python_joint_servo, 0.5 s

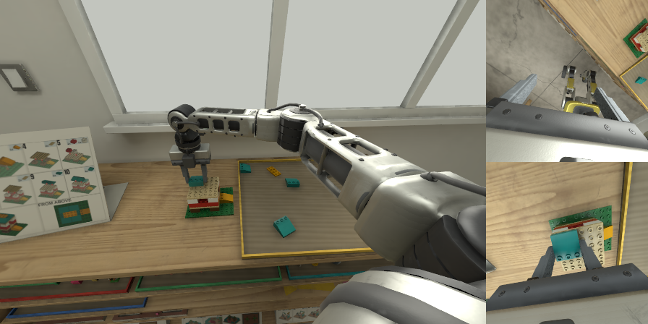R joints 88 25 -89 70 -92 89 -107, 548 -143 99, 0 0 -100, -47 -88 0, 47. L joints -12 141 44 101 144 -97 41, 338 221 397, 0 0 -100, 0 -100 0, 110. Torso joints 387. Base. Head -33 35. Camera 114 -48 457, 69 -45 -57, -54 -84 0
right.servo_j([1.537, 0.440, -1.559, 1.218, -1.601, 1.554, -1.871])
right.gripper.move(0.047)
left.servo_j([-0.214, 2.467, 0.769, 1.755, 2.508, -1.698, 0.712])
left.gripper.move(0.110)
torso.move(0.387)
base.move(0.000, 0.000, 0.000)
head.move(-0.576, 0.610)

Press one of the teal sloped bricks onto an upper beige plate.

right.servo_j([1.530, 0.433, -1.560, 1.197, -1.602, 1.549, -1.884])
right.gripper.move(0.037)
left.servo_j([-0.216, 2.468, 0.769, 1.753, 2.508, -1.698, 0.711])
